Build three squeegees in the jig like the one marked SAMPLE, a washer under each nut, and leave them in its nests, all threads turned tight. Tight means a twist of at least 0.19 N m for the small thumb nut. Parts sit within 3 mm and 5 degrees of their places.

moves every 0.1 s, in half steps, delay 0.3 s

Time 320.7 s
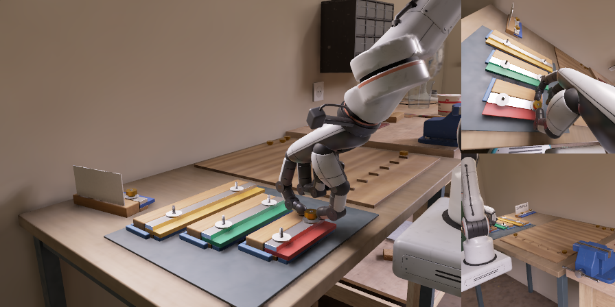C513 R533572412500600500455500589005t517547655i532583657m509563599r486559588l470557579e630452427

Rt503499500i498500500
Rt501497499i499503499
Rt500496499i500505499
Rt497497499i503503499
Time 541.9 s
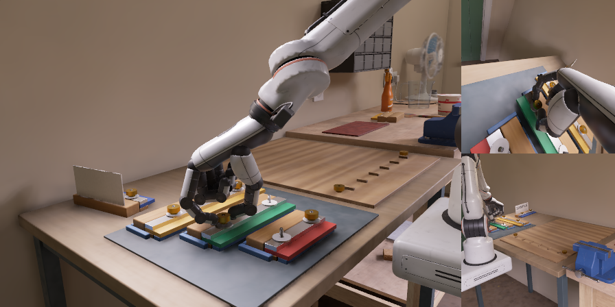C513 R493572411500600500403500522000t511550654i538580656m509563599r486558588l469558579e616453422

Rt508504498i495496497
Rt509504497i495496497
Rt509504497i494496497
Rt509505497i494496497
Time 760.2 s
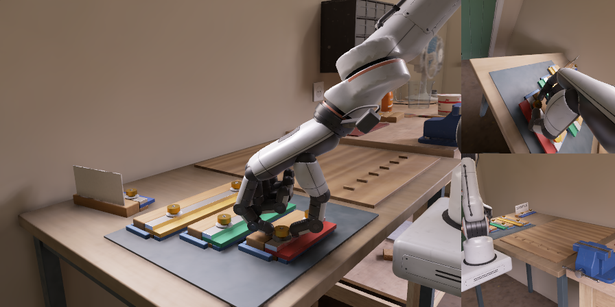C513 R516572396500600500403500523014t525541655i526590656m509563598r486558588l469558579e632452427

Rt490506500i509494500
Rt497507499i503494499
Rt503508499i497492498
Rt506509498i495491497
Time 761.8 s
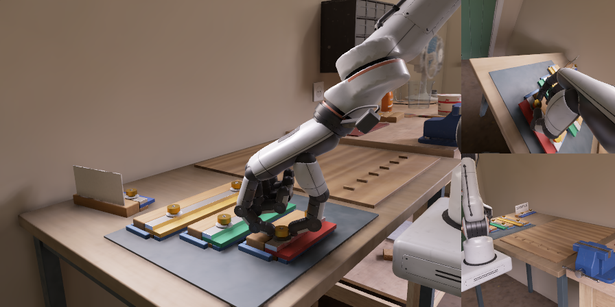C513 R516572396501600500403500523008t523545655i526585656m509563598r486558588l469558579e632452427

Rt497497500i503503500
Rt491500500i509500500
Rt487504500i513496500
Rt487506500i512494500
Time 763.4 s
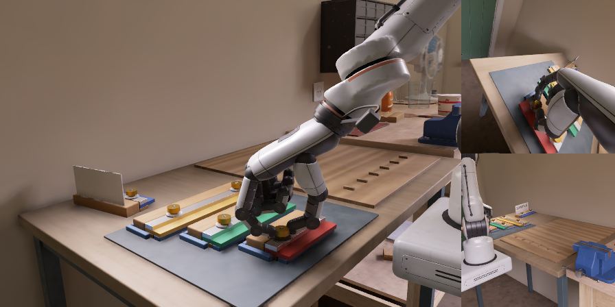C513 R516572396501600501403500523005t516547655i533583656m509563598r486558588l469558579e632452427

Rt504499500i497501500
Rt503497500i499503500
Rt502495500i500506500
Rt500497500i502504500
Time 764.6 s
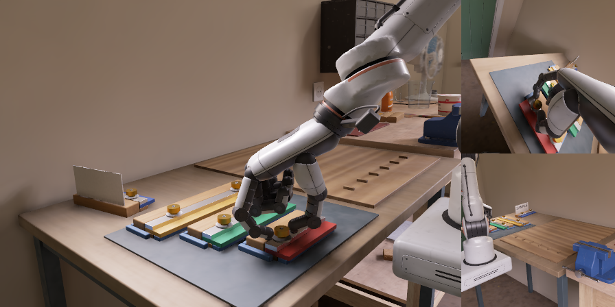C513 R516572396501600501403500523005t509547655i541584656m509563598r486558588l469558579e632452427

Rt506505499i496495498
Rt507504498i495496497
Rt509504497i495496497
Rt510504497i495496497
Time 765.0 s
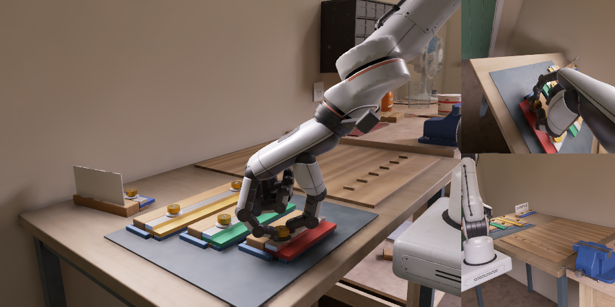C513 R516572396501600501403500523001t512549655i537581657m509563598r486558588l469558579e632452427

Rt510505497i494496497
Rt510506497i495495497
Rt509507497i496495497
Ri497494497
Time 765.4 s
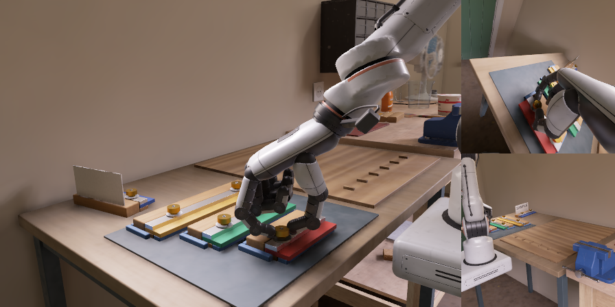C513 R516572396501600501403500523006t518546655i531584657m509563598r486558588l469558579e632452427

Rt503498500i498502500
Rt501495500i499505500
Rt500495500i501506500
Rt495497500i504503500
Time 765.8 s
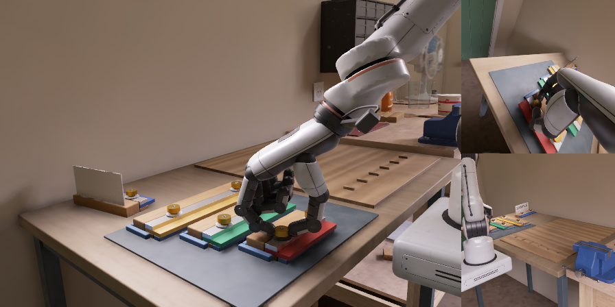C513 R516572396501600500403500523008t524545655i525585656m509563598r486558588l469558579e632452427

R504504498t490501500i510499500
Rt486505500i513495500
Rt488506500i511494500
Rt495507499i504494499
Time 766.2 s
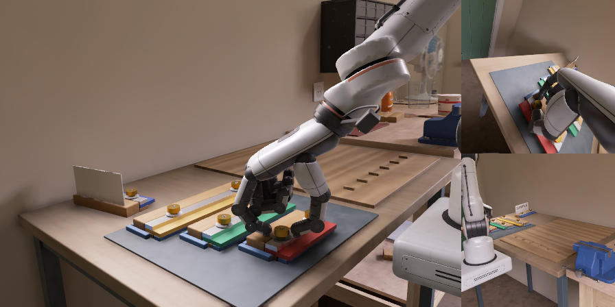C513 R516572396501600501403500523015t519540655i530590657m509563598r486558588l469558579e632452427

Rt502508499i498493499
Rt506510498i495491498
Rt507506499
Ri496495498
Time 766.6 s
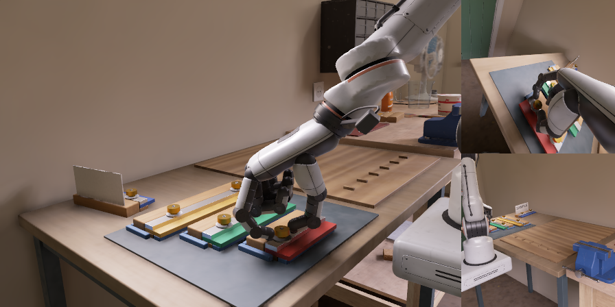C513 R516572396501600501403500523003t510549654i540582656m509563598r486558588l469558579e632452427

Rt507504498i496496497
Rt508504498i495496497
Rt508504498i494497497
Rt509504497i494496497
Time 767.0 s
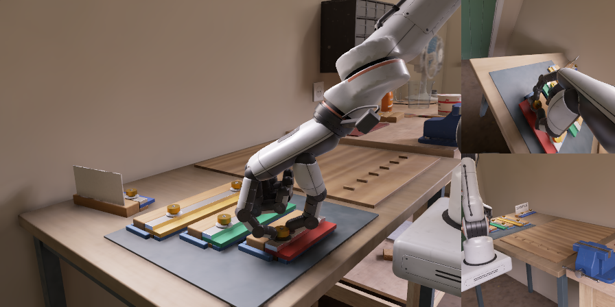C513 R516572396501600501403500523002t513549655i537581657m509563598r486558588l469558579e632452427

Rt509505497i494496497
Rt509506497i495495497
Rt508507497
Rt504499500i498502500
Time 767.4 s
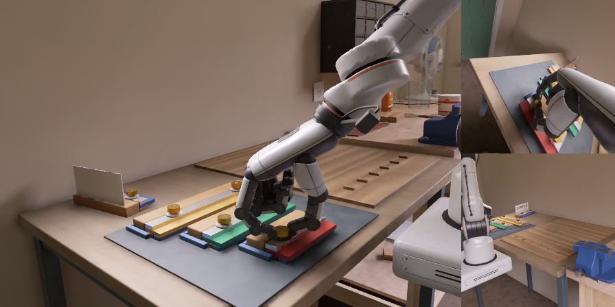C513 R516573396501600501403501523006t519546655i530584657m509563598r486558588l469558579e632452427

Rt502496500i499505500
Rt501495500i500506500
Rt497497500i502504500
Rt492499500i508500500
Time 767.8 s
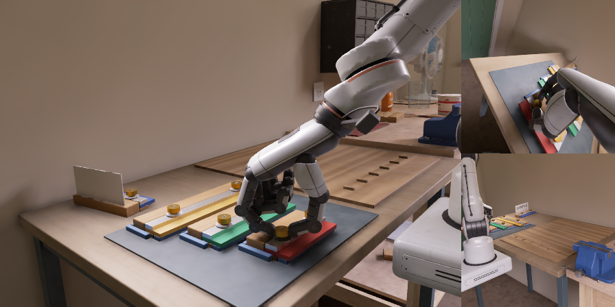C513 R516573396501600500403500523010t525543655i526587656m509563598r486558588l469558579e632452427

Rt487503500i512497500
Rt487506500i513494500
Rt492507500i507494500
Rt499508499i500493499
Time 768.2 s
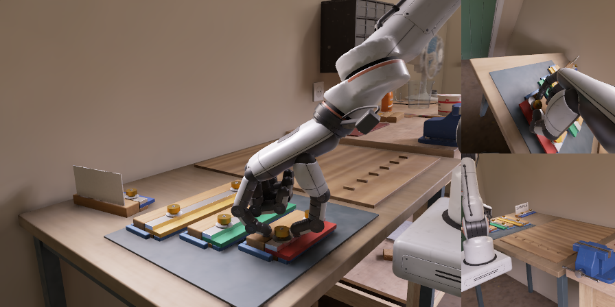C513 R516572396501600501403500523014t517541655i534589656m509563598r486558588l469558579e632452427

Rt505509498i496492498
Rt506509498i495492497
Rt506505499i496495498
Rt507504499i496496498
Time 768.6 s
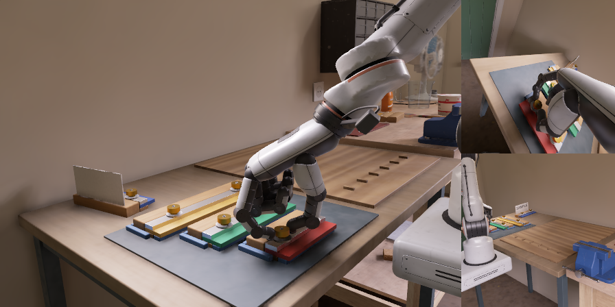C513 R516572396501600501403500523000t510550655i539581656m509563598r486558588l469558579e632452427

Rt507503498i495496498
Rt508503497i495497497
Rt509504497i494497497
Rt510505497i495496497
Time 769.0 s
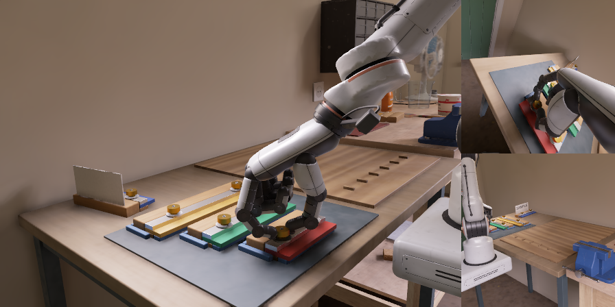C513 R516572396501600501403500523002t513549655i536581656m509563598r486558588l469558579e632452427

Rt509505498i495496498
Rt508506498i496495498
Rt507507497
Rt503498499i498503500
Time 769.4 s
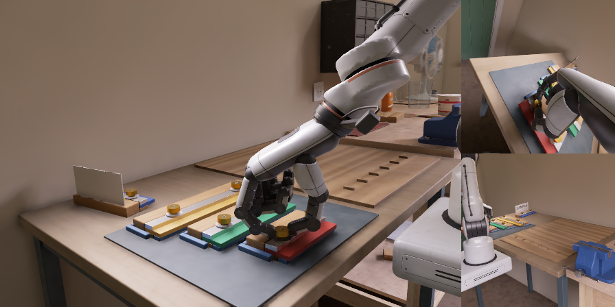C513 R516573396501600501403501523006t520546655i529584656m509563598r486558588l469558579e632452427

Rt502495499i500506500
Rt500496500i501506500
Rt494498500i505503500
Rt488502500i510499500
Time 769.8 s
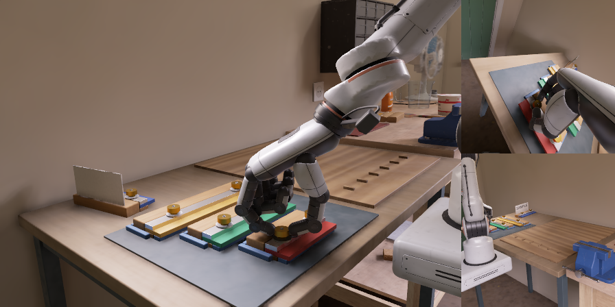C513 R516572396500600500403500523011t525543655i525587656m509563598r486558588l469558579e632452427

Rt486505500i513495500
Rt490506500i510494500
Rt497507499i503493499
Rt503508499i497492498
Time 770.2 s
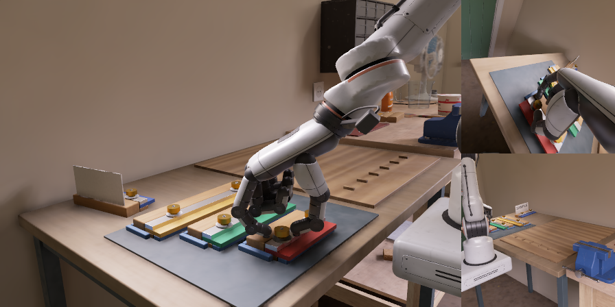C513 R516572396501600501403500523013t516542655i534589657m509563598r486558588l469558579e632452427

Rt506509498i495491497
Rt506506499i496494498
Rt506504499
Rt507504499i496497498
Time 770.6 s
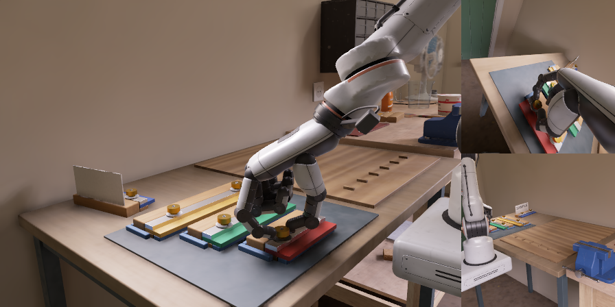C513 R516572396501600501403500523000t511550654i538580656m509563598r486558588l469558579e632452427

Rt508503498i495497498
Rt509504498i494497498
Rt509504497i494497497
Rt509505497i494496497
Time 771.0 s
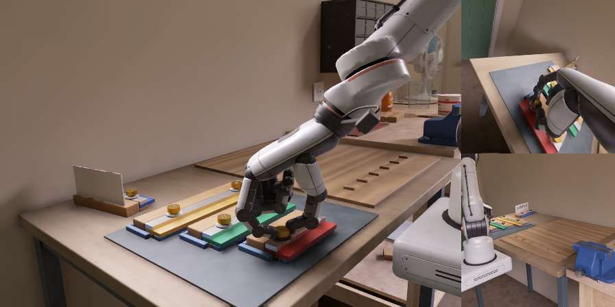C513 R516572396501600501403500523002t514549655i535582656m509563598r486558588l469558579e632452427

Rt509506497
Rt508507497i497495498
Rt504499500i498502501
Rt502496500i499505500
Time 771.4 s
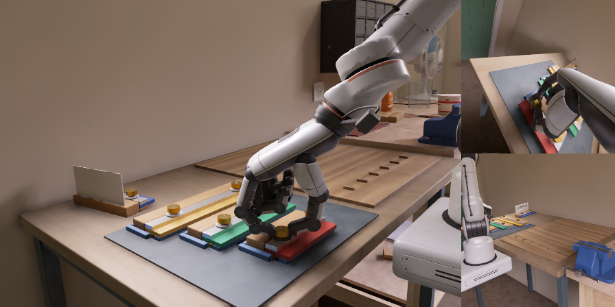C513 R516573396501600500403500523007t521545655i527584656m509563598r486558588l469558579e632452427

Rt501496500i500506500
Rt497497500i504504500
Rt491500500i509500500
Rt486504500i512496500
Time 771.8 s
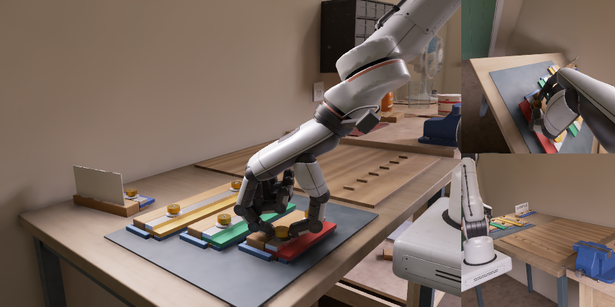C513 R516572396501600500403500523013t524542655i526589656m509563598r486558588l469558579e632452427

Rt487506500i511494500
Rt494507500i506494500
Rt501508499i499493499
Rt505509498i495492497
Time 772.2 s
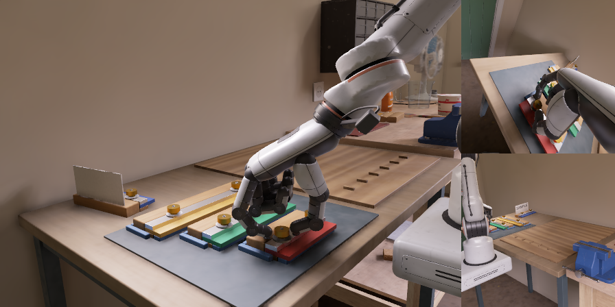C513 R516572396501600501403500523009t511544655i539586657m509563598r486558588l469558579e632452427

Rt507507498i495493497
Rt506505499
Rt506504498i496496498
Rt507503498
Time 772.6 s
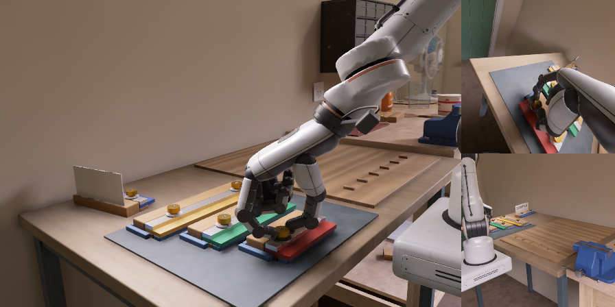C513 R516573396501600501403500523000t511551655i538580656m509563598r486558588l469558579e632452427

Rt509503498i495497498
Rt509504497i494497497
Rt510505497i494497497
Rt510506497i495496497
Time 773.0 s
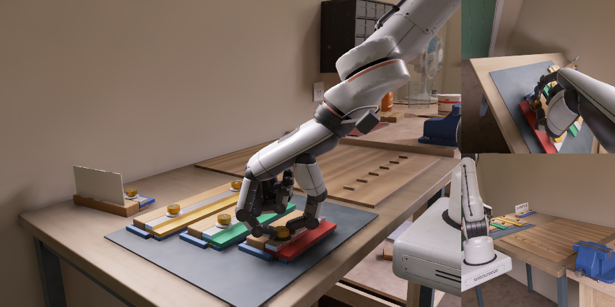C513 R516572396501600501403500523003t515548655i535582656m509563598r486558588l469558579e632452427

Ri496495498
Rt504499500i497502501
Rt503497500i499504501
Rt502496500i500506500
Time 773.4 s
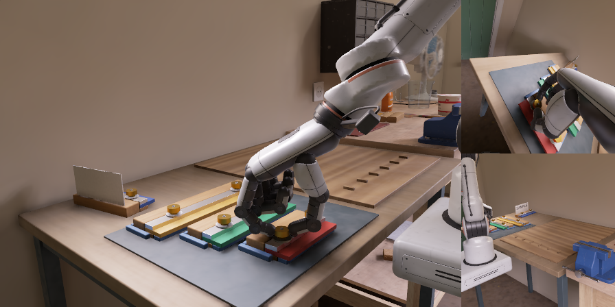C513 R517573396501600501403500523007t522545655i527584656m509563598r486558588l469558579e632452427

Rt500497499i502504499
Rt493499500i506501500
Rt487502500i511497500
Rt486505500i513495500
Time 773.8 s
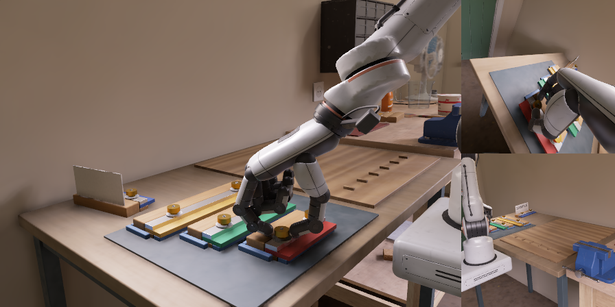C513 R516572396501600501403500523014t525541655i526590656m509563598r486558588l469558579e632452427

Rt491506500i509494500
Rt498507499i502494499
Rt504509499i496492498
Rt506510498i494491497
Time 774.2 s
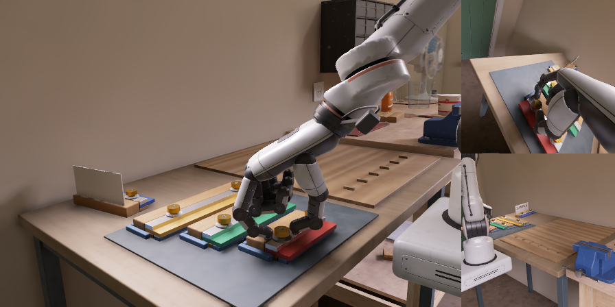C513 R516572396501600501403500523008t509545655i540585657m509563598r486558588l469558579e632452427

Rt506506499i496494498
Rt506504498i496496498
Rt507504498
Rt508504498i495497498
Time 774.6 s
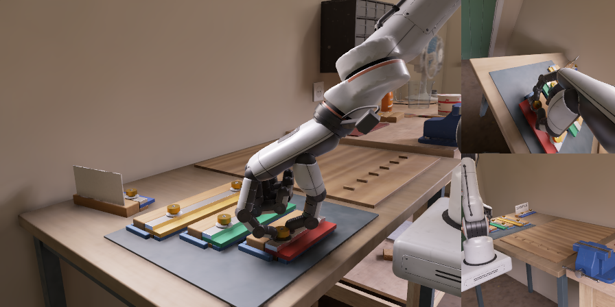C513 R516572396501600501403500523000t511550655i537580656m509563598r486558588l469558579e632452427

Rt509504497i495497497
Rt510504497i494497497
Rt510505497i495496497
Rt509506497i495495497
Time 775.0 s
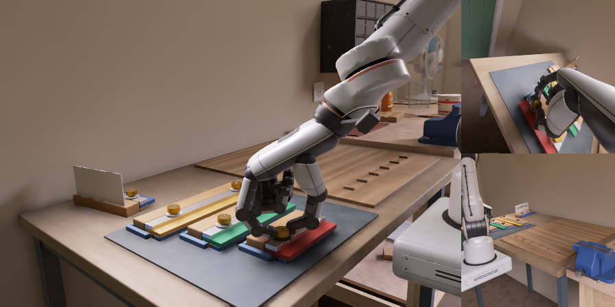C513 R516572396501600501403500523004t515547655i533583657m509563598r486558588l469558579e632452427

Rt508507497i497495498
Rt503499500i498503501
Rt502496500i500506501
Rt501496500
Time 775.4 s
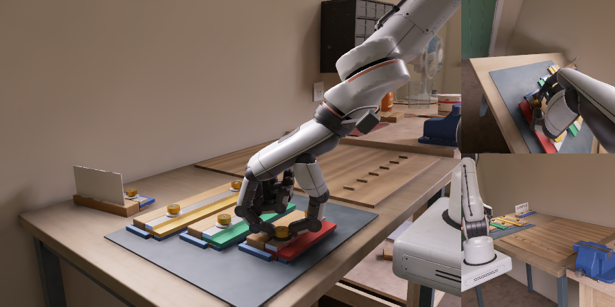C513 R517573396501600501403500523008t523545655i526584656m509563598r486558588l469558579e632452427

Rt496498500i504503500
Rt490501500i510499500
Rt486504500i513496500
Rt488506500i511494500
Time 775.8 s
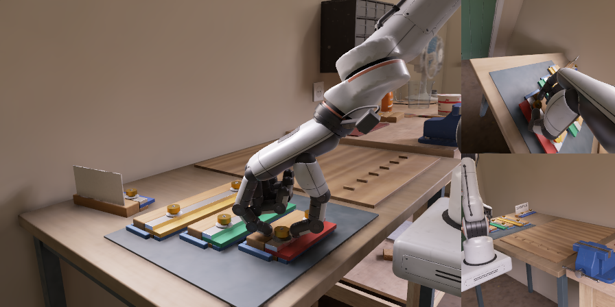C513 R516572396501600501403500523015t524541655i527590657m509563598r486558588l469558579e632452427

Rt495507499i505494499
Rt502508499i498492498
Rt506509498i495491497
Rt507506499i495493498
